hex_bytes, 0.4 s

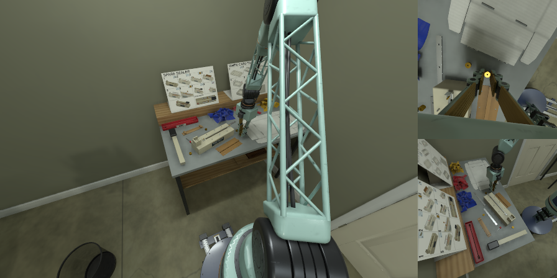R 246 756 811, 0 100 0, 60 0 -80, 18. Camera 792, 0 71 70, 100 0 0

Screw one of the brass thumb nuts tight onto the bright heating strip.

7D87B35167FC7FE80EF12
